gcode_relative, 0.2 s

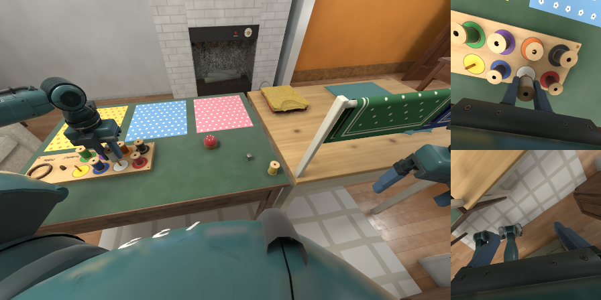R 369 -326 917, 0 0 -100, 0 -100 0, 110. L 333 450 848, 0 0 -100, 42 -91 0, 28. Base. Head 15 48. Camera 105 20 1242, 65 17 -74, 26 -97 0

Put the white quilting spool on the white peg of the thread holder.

T2 G91 G1 X0.0 Y-0.1 Z-3.3 A0.0 B0.0 C0.0 S22.3
